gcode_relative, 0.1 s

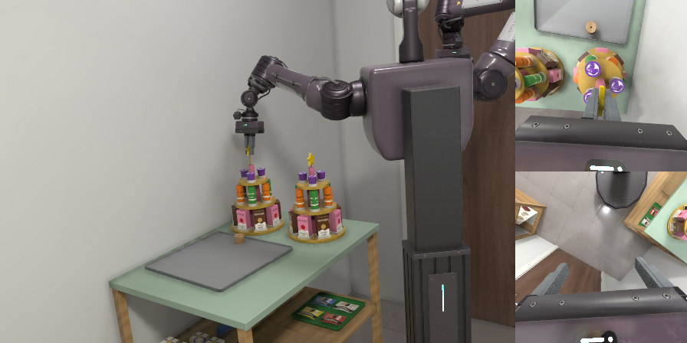R 375 -237 522, 0 0 -100, 0 100 0, 110. L 534 514 316, -12 10 -99, 61 79 1, 8. Base. Camera -1534 467 730, 97 1 -23, -1 -99 -10

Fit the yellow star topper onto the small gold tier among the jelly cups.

T2 G91 G1 X-0.4 Y0.1 Z-1.8 A0.0 B0.0 C0.0 S6.0
